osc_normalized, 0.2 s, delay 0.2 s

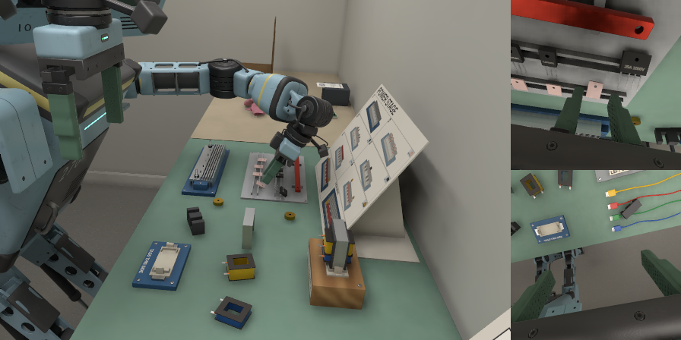R 339 -382 343, 0 0 -100, 0 -100 0, 110. L 540 130 41, -49 0 -87, -5 -100 3, 32. Base. Camera 557 -830 523, -5 90 -44, 100 7 5

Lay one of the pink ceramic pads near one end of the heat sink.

[0.000, 0.000, 0.000, 0.000, 0.000, 0.000, -1.00, -0.035, 0.011, -0.057, -0.017, -0.007, 0.013, 0.47, 0.000, 0.000, 0.000]
